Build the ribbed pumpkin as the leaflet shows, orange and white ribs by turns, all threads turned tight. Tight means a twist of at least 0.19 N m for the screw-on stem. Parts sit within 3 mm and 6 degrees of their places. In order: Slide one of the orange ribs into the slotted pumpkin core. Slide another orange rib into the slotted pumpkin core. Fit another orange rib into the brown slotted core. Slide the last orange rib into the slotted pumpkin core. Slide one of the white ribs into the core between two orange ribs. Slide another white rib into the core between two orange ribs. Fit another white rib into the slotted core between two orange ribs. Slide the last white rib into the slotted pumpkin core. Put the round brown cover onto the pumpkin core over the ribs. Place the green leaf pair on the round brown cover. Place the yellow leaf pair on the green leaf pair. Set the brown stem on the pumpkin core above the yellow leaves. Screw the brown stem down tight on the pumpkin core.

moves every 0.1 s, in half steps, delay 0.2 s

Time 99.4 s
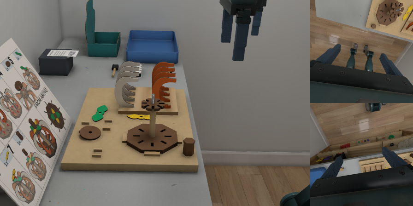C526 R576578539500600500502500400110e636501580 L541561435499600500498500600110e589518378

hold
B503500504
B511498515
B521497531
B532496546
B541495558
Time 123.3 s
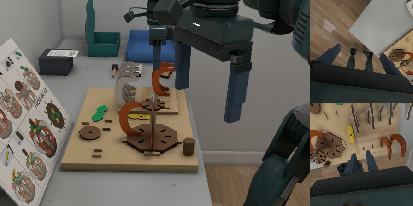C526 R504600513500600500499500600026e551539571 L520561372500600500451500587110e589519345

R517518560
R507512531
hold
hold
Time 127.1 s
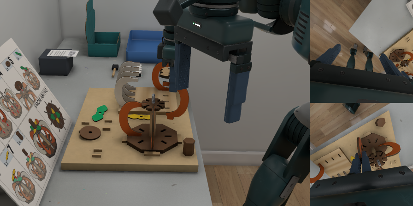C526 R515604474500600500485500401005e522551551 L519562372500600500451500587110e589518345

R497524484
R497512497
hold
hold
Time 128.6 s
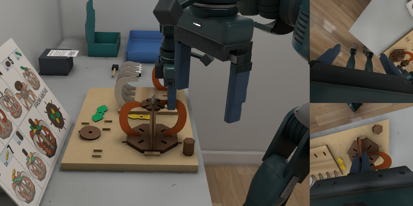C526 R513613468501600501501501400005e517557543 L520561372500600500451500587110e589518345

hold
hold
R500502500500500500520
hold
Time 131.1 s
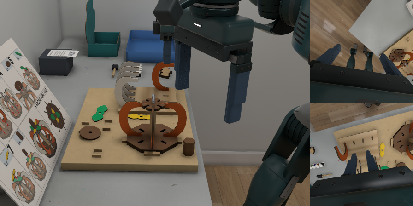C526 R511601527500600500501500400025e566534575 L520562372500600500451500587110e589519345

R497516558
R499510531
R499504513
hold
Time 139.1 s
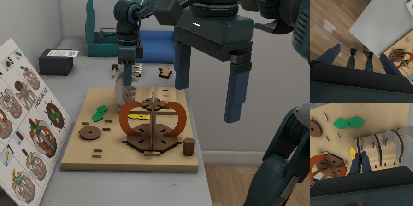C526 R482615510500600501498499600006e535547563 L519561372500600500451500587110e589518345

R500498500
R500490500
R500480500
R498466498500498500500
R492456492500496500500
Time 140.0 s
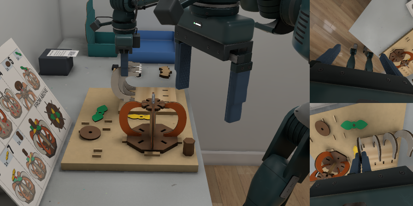C526 R478606506500600501492499600005e533547561 L520561372499600500451500587110e589518345

R447478393500464502500
R464486385498462502500
R486492380498462502500
R508498381500464500500
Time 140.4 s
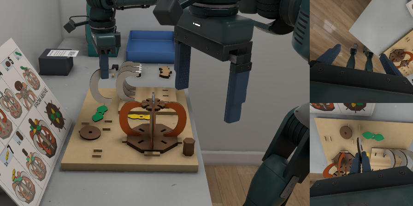C526 R466601486500600501468499595005e517551545 L519561372500600500451500587110e589518345

R538506395500464500500
R563514414498466500500
R588524445498466500500
R600528472500468500500
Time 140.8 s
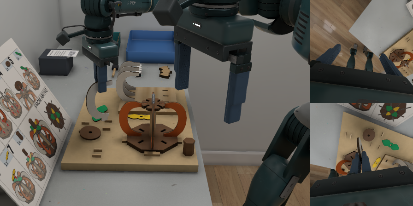C526 R470601463500600501444499583005e508554529 L519562372500600500451500587110e589518345

R593530496500478498500
R575530508500490498500
R546526512500496498500
R520520508
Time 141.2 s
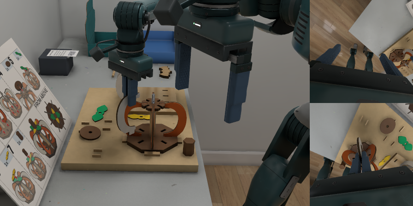C526 R491607458499600500429500571005e510557531 L520561372500600500451500587110e589518345

R505512503
hold
hold
hold
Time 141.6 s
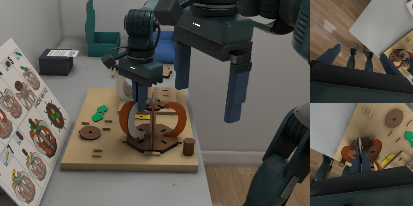C526 R493610459500600500429500570005e511558533 L519562372500600500451500587110e589519345

R500504500
R500508500502502502500
R500510500
R500508500
R500510500
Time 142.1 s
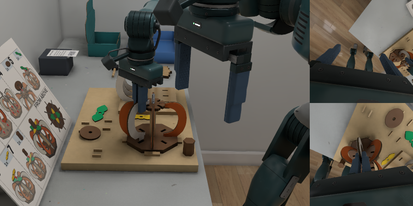C526 R493611459499600501429499571005e511559533 L520561372500600500451500587110e589518345

R500514500
R500516500
R500518502
R500512500
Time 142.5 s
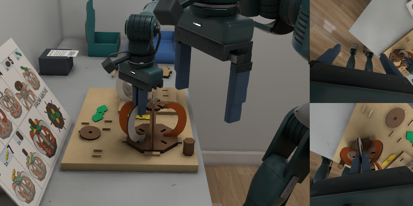C526 R493613459499600501429499570005e511559532 L520561372500600500451500587110e589518345

R500504500
hold
hold
R500502500500500500520
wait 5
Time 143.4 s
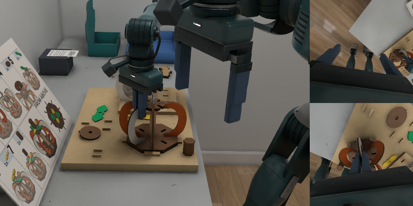C526 R493615459499600501429499570005e511560532 L520561372500600500451500587110e589518345

hold
hold
hold
hold
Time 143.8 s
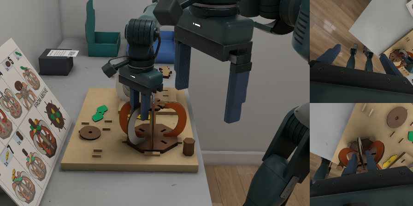C526 R493616459499600501429499570025e511560532 L519562372500600500451500587110e589519345

R500498500
R500486500
R498472502
R497458515500506500500
R494450530500512500500
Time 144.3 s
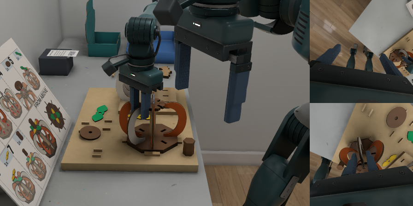C526 R493614459499600501429499570025e511560532 L519561372500600500451500587110e589518345

R489450560500524500500
R484458585500536498500
R482468604500542498500
R480476611500544500500
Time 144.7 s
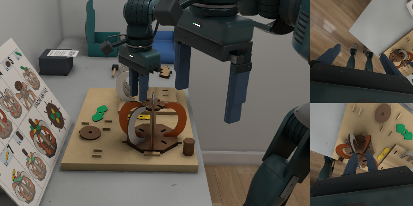C526 R491604468499600501438499579025e513556538 L519562372500600500451500587110e589518345

R478486613500544500500
R478496613500542500500
R478506613500542500500
R480514611500542500500
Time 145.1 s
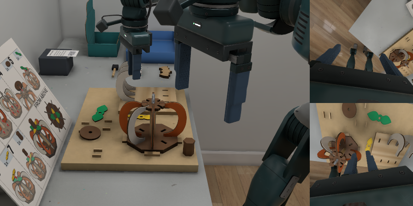C526 R487599491500600500466500594025e525550554 L520561372500600500451500587110e589519345

R480522603500538500500
R481526590500530500500
R488522564500518500500
R492514539
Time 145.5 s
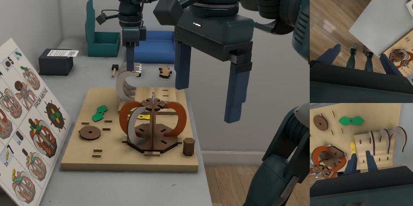C526 R483603514500600500494500600025e537544565 L520561372500600500451500587110e589519345

R496508517
hold
hold
hold
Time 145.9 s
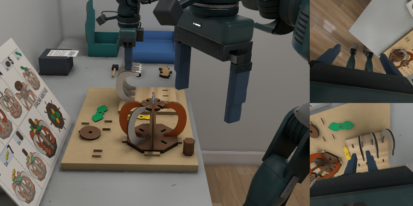C526 R482606521500600500499500600025e542542567 L520561372500600500451500587110e589518345

R502520500
R502540500
R500546502
R500538502502500500475
R500522500
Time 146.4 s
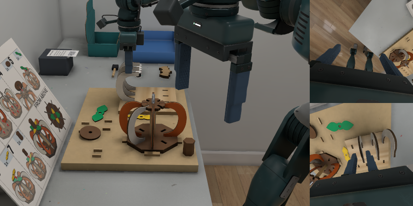C526 R482610521500600500499500600025e541543567 L520561372500600500451500587110e589518345

hold
hold
hold
hold
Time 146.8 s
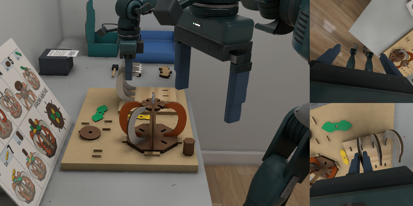C526 R482615521500600501499499600006e540543566 L519561372500600500451500587110e589518345

R500498500
R500490500
R500480500
R502462500500496500500
R503446495500490500500
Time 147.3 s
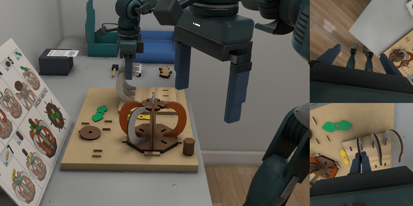C526 R482614521500600501499499600005e540543566 L519562372500600500451500587110e589518345

R511428483500472500500
R519416467500450500500
R529408448500432500500
R539408434500420500500
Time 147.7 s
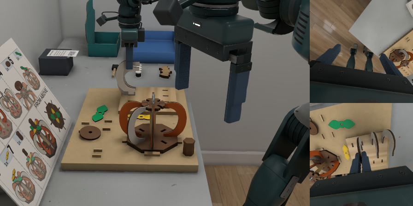C526 R483603520500600501490499599005e542542567 L519561372500600500451500587110e589518345

R549414424502416500500
R553424414502416498500
R557440407500416498500e441508456 Le498500500
R562454400500416498500e437504446
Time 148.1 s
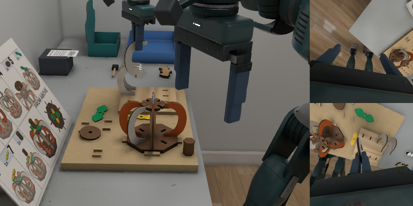C526 R490584507499600501440499580005e537543565 L520561372500600500451500587110e589518345

R565470395500416500500e430504436
R564488391500416498500e427508422
R560510392500416498500e433504419
R555532396500416498500e442502417
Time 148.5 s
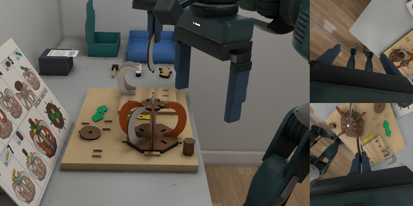C526 R503574486499600500405499531005e524545554 L520561372500600500451500587110e589518345

R543560408500418500500e455516428
R527584426498420500500e471532445
R505606450498424498500e487544470
R488612472500432498500
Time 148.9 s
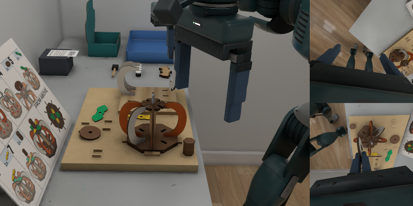C526 R514580465500600501404500471005e512547537 L520561372499600500451500587110e589518345

R476604493500456500500
R475586506498480500500
R481560508498494500500
R489536507
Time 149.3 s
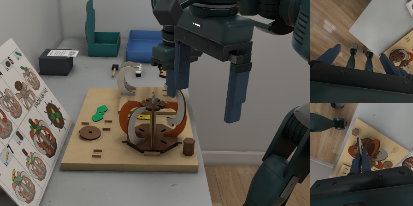C526 R512604458500600501429501430005e511557534 L519561372500600500451500587110e589519345

R495514503
R498504502
hold
hold
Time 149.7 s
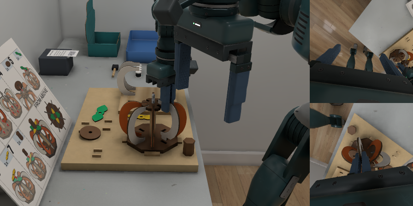C526 R510610459500600500430500429005e512558535 L519561372500600500451500587110e589519345

R498502500
R498506498
R498508498
R500510500
R500510500
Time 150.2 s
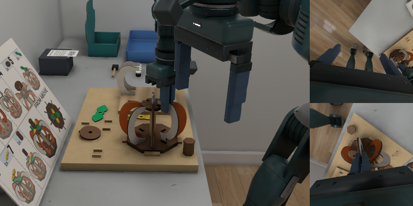C526 R510611459500600500430500429005e512558535 L520561372500600500451500587110e589519345

R500512500
R500516500
R500516500
R500510500
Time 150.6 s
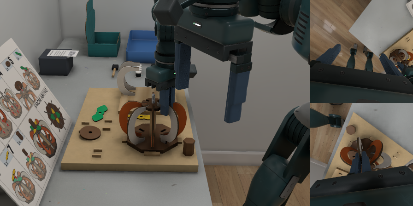C526 R510613459500600500430500429005e512559535 L520561372500600500451500587110e589519345

R500504500
hold
hold
R500502500500500500521
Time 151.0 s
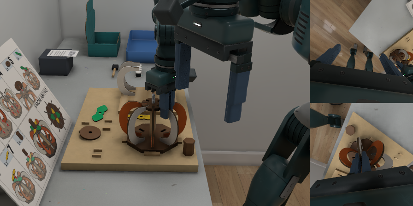C526 R510615459500600500430500429005e512560535 L520561372500600500451500587110e589519345

hold
R500502500
hold
hold
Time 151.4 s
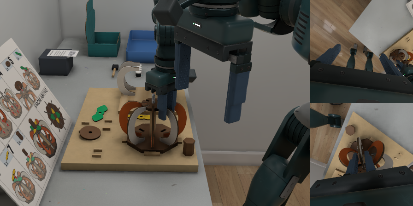C526 R510615459500600500430500429023e512560535 L519562372500600500451500587110e589519345

hold
R500492500
R500478500
R499458504500496500500
R496442511500492500500
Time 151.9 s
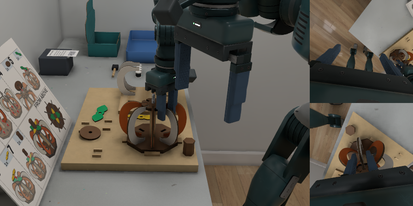C526 R510615459500600500430500429026e512560535 L519561372500600500451500587110e589519345

R489434531500484500500
R476436559500476500500
R466448585500468500500
R460462605500464500500
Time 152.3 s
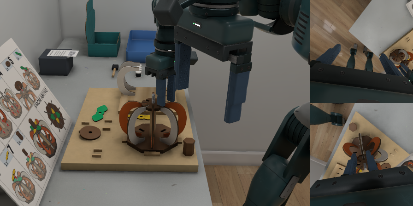C526 R509604462500600500434500425026e513556537 L520562372500600500451500587110e589519345

R456478614500462500500
R453490619500462500500
R453500619500462500500
R453506619502464502500
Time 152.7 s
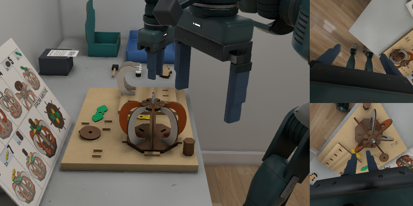C526 R501595482500600499454499411026e525549554 L520561372500600500451500587110e589519345

R452514617502462502500
R452522617500462502500
R455532610500466500500
R460538603500472502500
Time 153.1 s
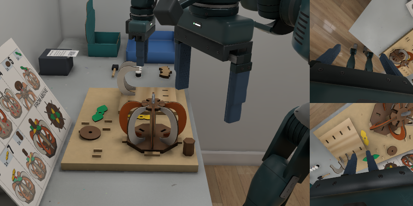C526 R491596507500600500479500402026e540543566 L520561372500600500451500587110e589519345

R467536581502480502500
R477528554502490502500
R488516527500496500500
hold
